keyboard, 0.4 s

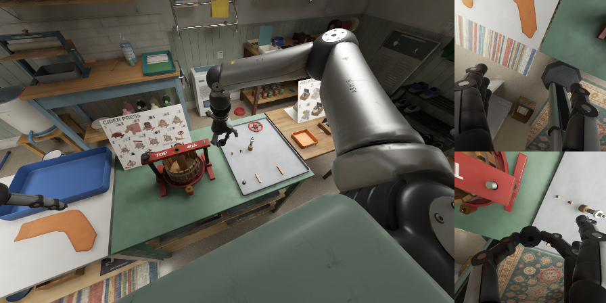R -17 539 473, 2 100 3, 68 -3 74, 27, tips 0 -23 144, 23 78 145, 0 22 146, -23 78 145. L -477 376 79, -16 98 -14, 77 21 60, 126, tips 0 76 145, 23 -74 147, 0 -74 147, -23 -74 147. Base. Head -24 52. Camera 1594, 1 79 61, 100 -1 0

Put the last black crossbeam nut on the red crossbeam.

R> a65 r24 w8 q8 x15
